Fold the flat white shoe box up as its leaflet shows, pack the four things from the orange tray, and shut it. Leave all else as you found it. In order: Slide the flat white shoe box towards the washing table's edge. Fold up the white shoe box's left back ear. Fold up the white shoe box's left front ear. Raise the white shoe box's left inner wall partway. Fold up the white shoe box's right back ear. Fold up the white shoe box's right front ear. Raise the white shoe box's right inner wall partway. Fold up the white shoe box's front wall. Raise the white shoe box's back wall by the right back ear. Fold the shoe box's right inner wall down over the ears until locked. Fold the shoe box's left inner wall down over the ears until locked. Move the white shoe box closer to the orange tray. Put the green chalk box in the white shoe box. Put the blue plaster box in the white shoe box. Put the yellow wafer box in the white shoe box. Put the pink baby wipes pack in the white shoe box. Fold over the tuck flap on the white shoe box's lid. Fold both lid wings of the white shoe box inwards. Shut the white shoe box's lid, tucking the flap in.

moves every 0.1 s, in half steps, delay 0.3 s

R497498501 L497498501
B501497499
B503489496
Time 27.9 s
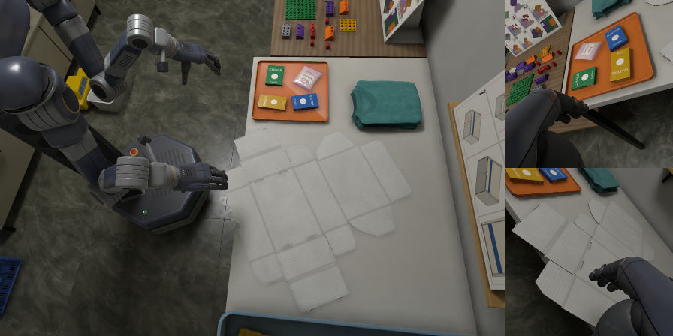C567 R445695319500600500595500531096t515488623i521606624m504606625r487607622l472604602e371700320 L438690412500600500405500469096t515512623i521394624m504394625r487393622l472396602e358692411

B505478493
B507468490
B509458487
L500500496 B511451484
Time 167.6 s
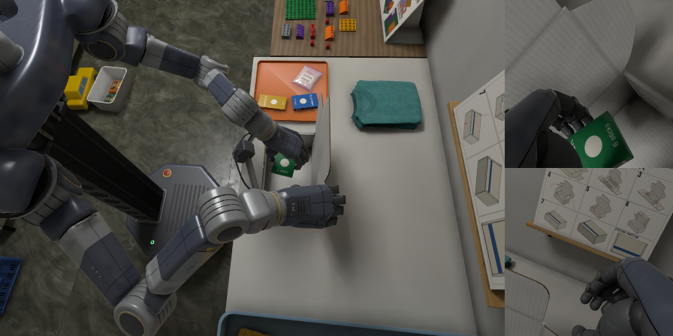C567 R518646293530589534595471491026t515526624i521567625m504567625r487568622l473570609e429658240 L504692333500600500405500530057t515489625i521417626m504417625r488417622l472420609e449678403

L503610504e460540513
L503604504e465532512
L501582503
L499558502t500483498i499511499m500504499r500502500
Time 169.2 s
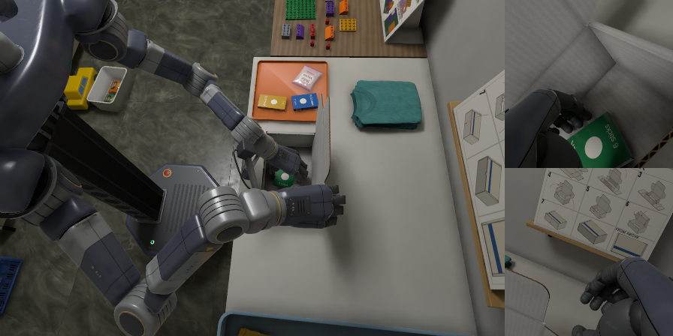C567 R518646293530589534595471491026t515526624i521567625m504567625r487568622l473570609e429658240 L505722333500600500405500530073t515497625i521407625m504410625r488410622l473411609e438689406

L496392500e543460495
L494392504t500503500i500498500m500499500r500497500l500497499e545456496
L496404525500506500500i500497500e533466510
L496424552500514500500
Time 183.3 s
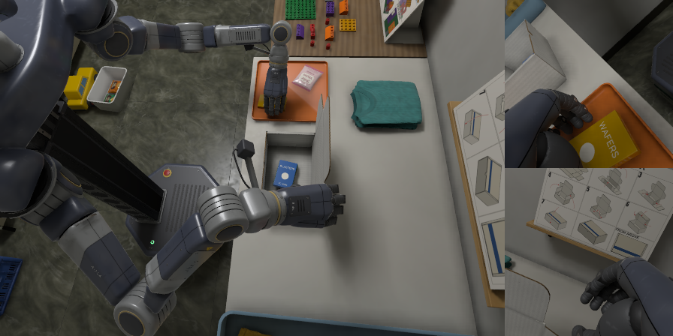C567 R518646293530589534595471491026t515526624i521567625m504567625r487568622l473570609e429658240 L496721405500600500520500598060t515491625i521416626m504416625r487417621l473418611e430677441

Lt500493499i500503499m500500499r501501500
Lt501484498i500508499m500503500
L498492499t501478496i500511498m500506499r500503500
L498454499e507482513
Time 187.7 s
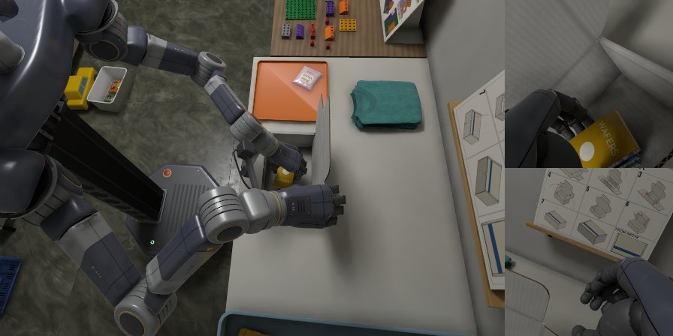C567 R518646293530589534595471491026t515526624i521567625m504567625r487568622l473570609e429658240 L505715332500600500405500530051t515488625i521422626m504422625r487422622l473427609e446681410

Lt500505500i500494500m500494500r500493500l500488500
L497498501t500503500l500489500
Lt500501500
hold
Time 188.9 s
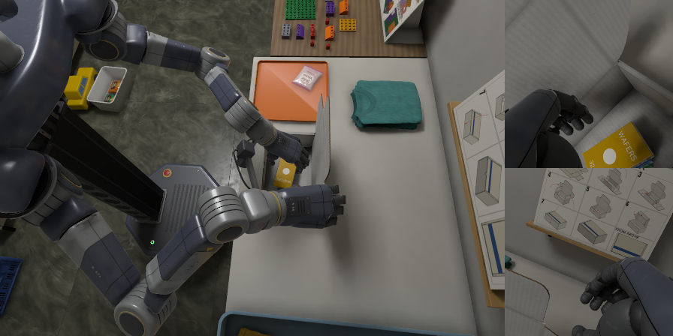C567 R518646293530589534595471491026t515526624i521567625m504567625r487568622l473570609e429658240 L504695334500600500404500530065t515493625i521413626m504413625r487413622l472411609e452674410

L499496605i500496500l499495498
L502500604502504501500e457514563
L500502603e454510560
L500502603499502502500e452512554
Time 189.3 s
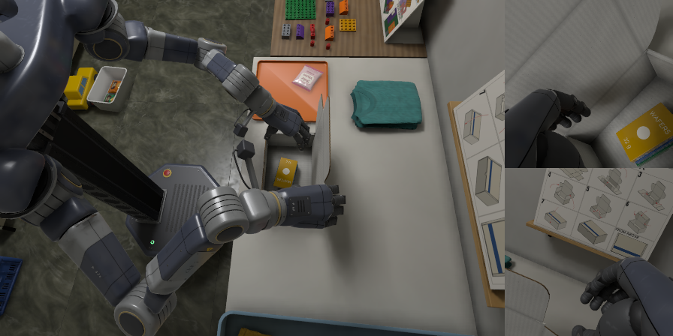C567 R518646293530589534595471491026t515526624i521567625m504567625r487568622l473570609e429658240 L504690354501600500405501531092t515507624i521400626m504400625r487399622l472400605e445676422

L502502602499502502500e452510545
L510500601500502500500e458506539
L517502600500504500500e464500536
L524504599500508500500
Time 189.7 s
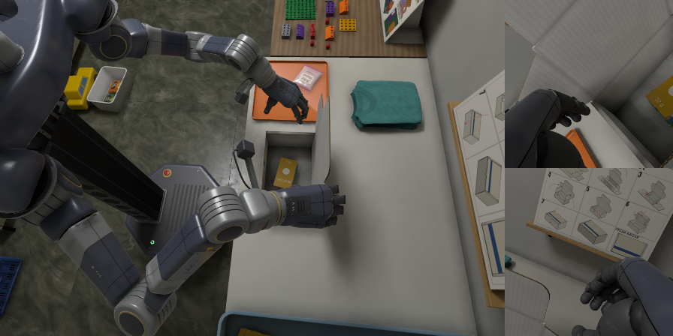C567 R518646293530589534595471491026t515526624i521567625m504567625r487568622l473570609e429658240 L505691376500600500406500533093t515507624i521399626m504400625r487399622l472400605e435679435

L531504598502512501500
L540504594500516500500
L545504592500516500500
L549506590501516498500
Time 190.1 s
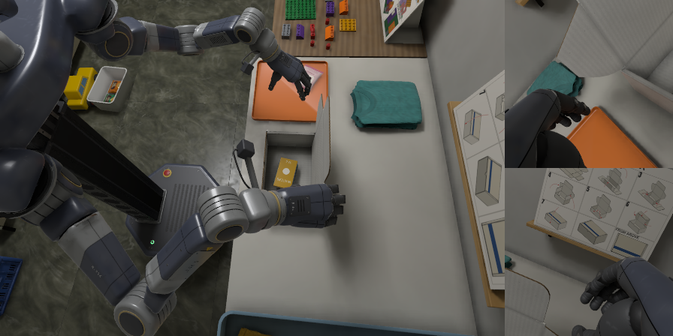C567 R518646293530589534595471491026t515526624i521567625m504567625r487568622l473570609e429658240 L510691398500600500408500539093t515507624i521399626m504400625r487399622l472400605e428678442

L551508586501516498500e522462518
L552514584501518498500
L547526580501518498500
L532554556
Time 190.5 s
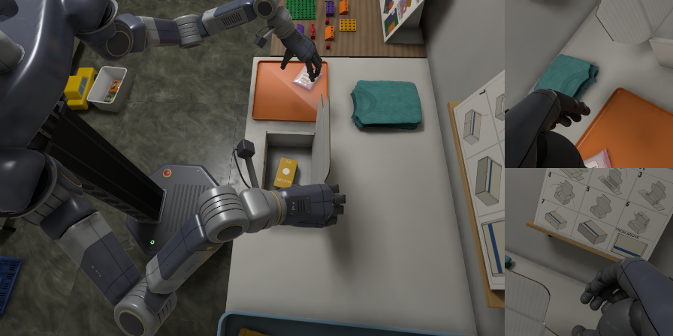C567 R518646293530589534595471491026t515526624i521567625m504567625r487568622l473570609e429658240 L521693418500600500414500550093t515507624i521399626m504400625r487399622l472400605e431672446

L518574531500504500500
L504554513
hold
hold
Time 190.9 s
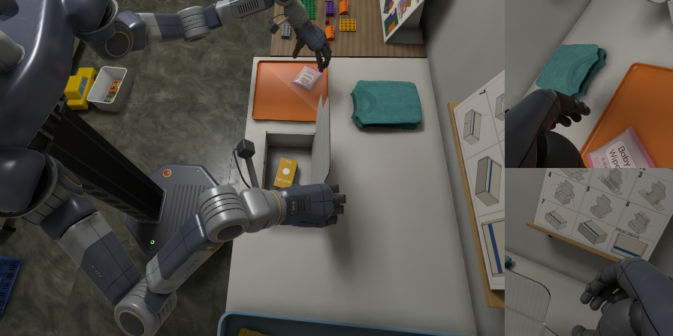C567 R518646294530589534595471491026t515526624i521567625m504567625r487568622l473570609e429658240 L530704431500600500418500558093t515507624i521399626m504400625r487399622l472400605e435669445

hold
L497542501
L497580501501498498500
L496578500
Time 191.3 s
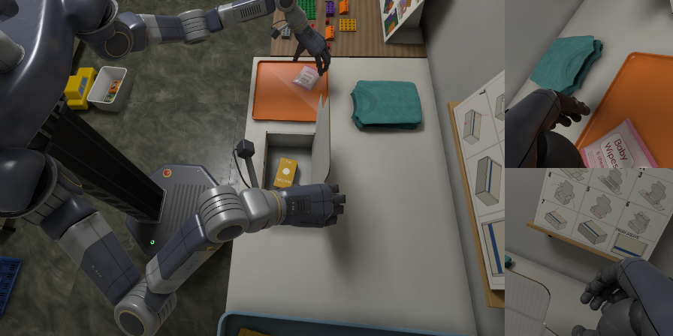C567 R518646293530589534595471491026t515526624i521567625m504567625r487568622l473570609e429658240 L530706431500600500418500558093t515507624i521399626m504400625r487399622l472400605e435670444

L497550501e497510492
L498524499
hold
L496504500
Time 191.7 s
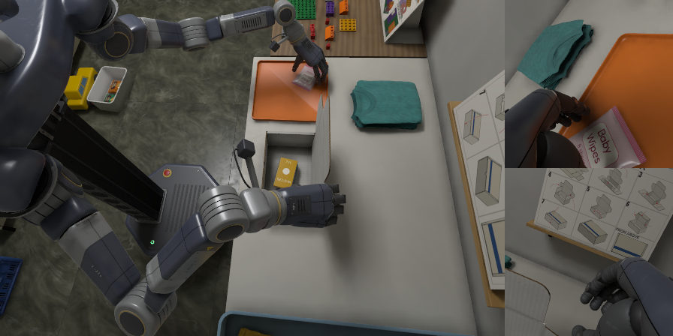C567 R518646293530589534595471491026t515526624i521567625m504567625r487568622l473570609e429658240 L530722431501600500418500557093t515507624i521399626m504400625r487399622l472400605e433675441

Lt500497500i500503500m500505501r500504500l500504502
Lt500496500i500504500
Lt500496500r500504500l500504502
Lt500496500i500503499m500505500r500505500l500504502
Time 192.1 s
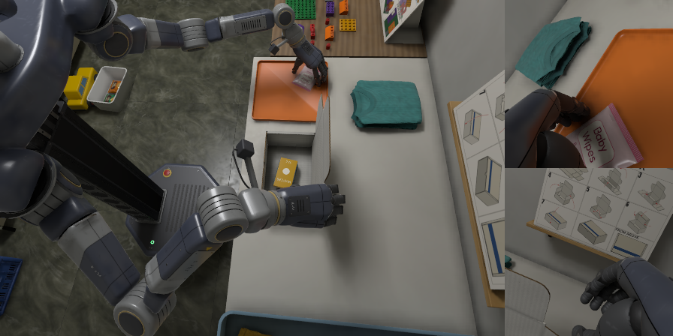C567 R518646293530589534595471491026t515526624i521567625m504567625r487568622l473570609e429658240 L530722431502600500418501557092t515507625i521400626m504400625r487400622l472401605e433675441

L496504500t500496500i500503500l500504502
Lt500496500i500504500m500505500r500505500l500504502
Lt500495500i500505500m500506500r500505500l501504501
Lt500495500r500505500l500505501
Lt500494500i500504500m500506501r500505500l500506500
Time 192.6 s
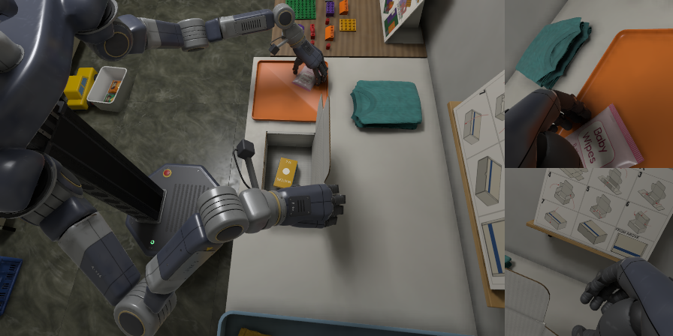C567 R518646293530589534595471491026t515526624i521567625m504567625r487568622l473570609e429658240 L530722431502600500418501557083t515502624i521406626m504402625r487407622l472408608e433675441

Lt500494500i500505500m500506501r500505500l500506500
Lt500494500i500505500r500505500l500505500
Lt500494500i500505500r500505500l500505500
Lt500494500i500505500m500505500r500505500l500505500
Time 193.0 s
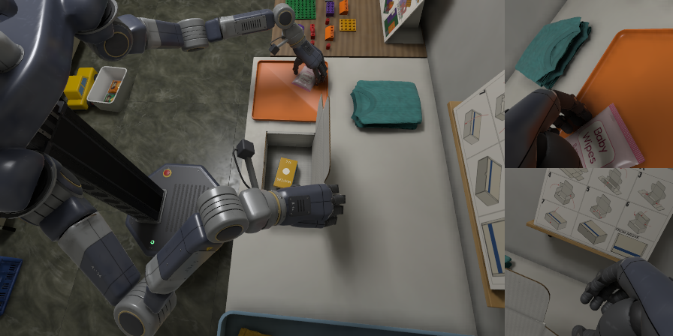C567 R518646293530589534595471491026t515526624i521567625m504567625r487568622l473570609e429658240 L530722431501600500418501557073t515497624i521411625m504407625r487413622l473416609e433675441

Lt500494500i500505500r500505500l500505500
Lt501494500i500505500m500505500r500505500l500505500
Lt501494500i500505500m500505500r500505500l500505500
Lt500494500i500505500m500505500r500505500l500505500
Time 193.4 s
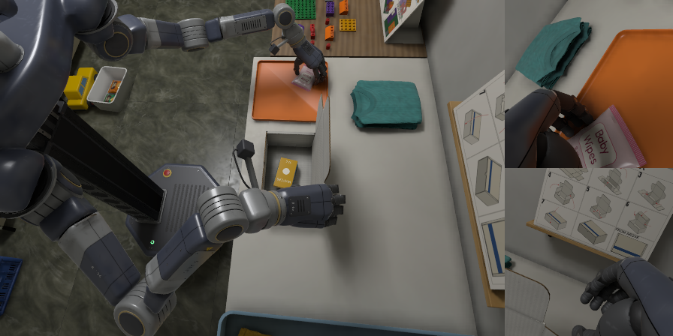C567 R518646293530589534595471491026t515526624i521567625m504567625r487568622l473570609e429658240 L530722431501600500418501557066t514494624i521416625m504410625r487418622l473421609e433675441

Lt500494500i500505500m500505500r500505500l500505500
Lt500494500i500505500m500505500r500506500l500505500
Lt500494500i500505500m500505500r500506500l500505500
Lt500493501i500505500m500505501r500506500l500505500
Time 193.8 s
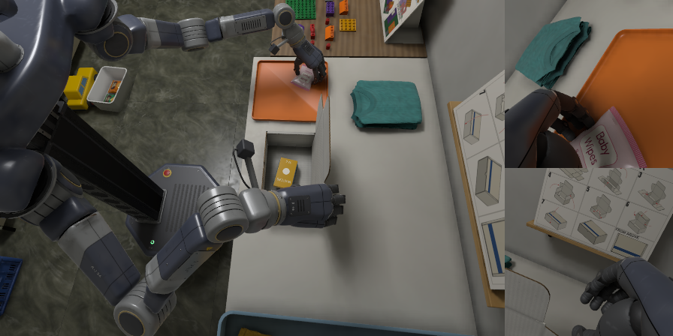C567 R518646293530589534595471491026t515526624i521567625m504567625r487568622l473570609e429658240 L530722431501600501418501557059t515491624i521421625m504414625r487424622l473427609e433675441

Li500505500m500505501r500506500l500505500
Lt500493500i500506500m500505500r500506500l500505500
Lt500499500i500506500m500505500r500506499l500505500
Li500506500m500505500r500507499l500505500
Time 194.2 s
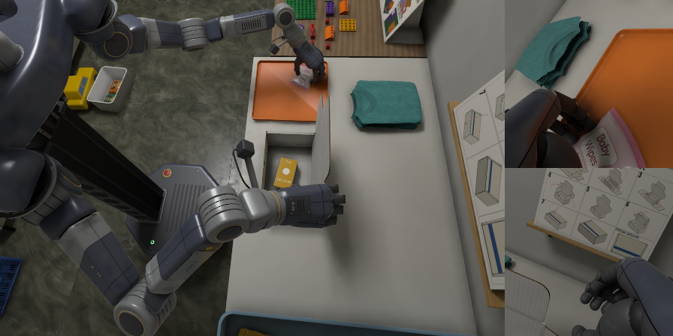C567 R518646293530589534595471491026t515526624i521567625m504567625r487568622l473570609e429658240 L530721431501600501418500557052t515489624i521426626m504419625r487430622l472434609e433675441

Li500507500m500505500r500506499l500505500
Li500507500m500505500r500505500l500505500
Li500508499m500505500r500505500l500505500
Li500510499m500505500r500505500l500505500
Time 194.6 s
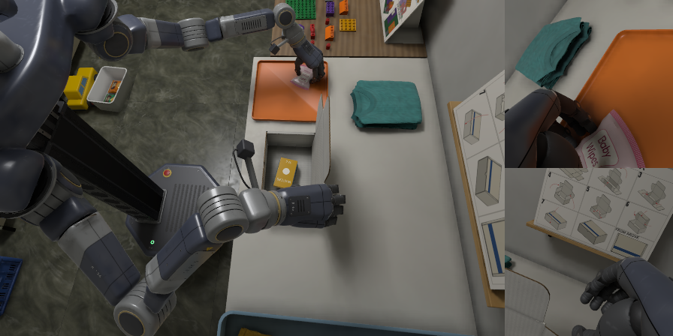C567 R518646293530589534595471491026t515526624i521567625m504567625r487568622l473570609e429658240 L530721431501600500418501557047t515489625i521429626m504425625r487437622l472440609e433675441

Li500510499m500505500r500506500l500505500
Lm500505500r500506500l500505500
Li500509499m500505500r500507499l500504500
Li500509499m500505500r501507499
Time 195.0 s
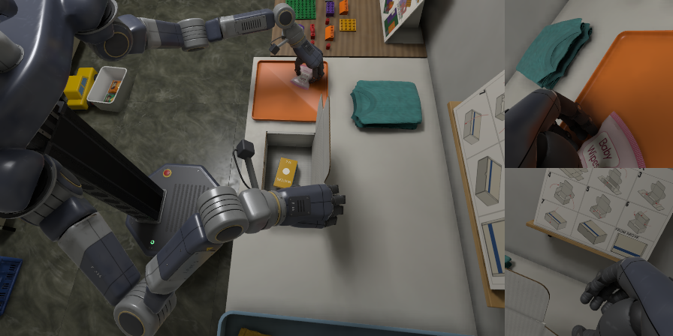C567 R518646293530589534595471491026t515526624i521567625m504567625r487568622l473570609e429658240 L530721431502600500418501557042t515490625i521436626m504432625r487442622l472447609e433675441

Li500509499m500505500r501507499
Li499509499m500505500r501506500
Li499509499m500505500
Li500509498m500505500r500503499
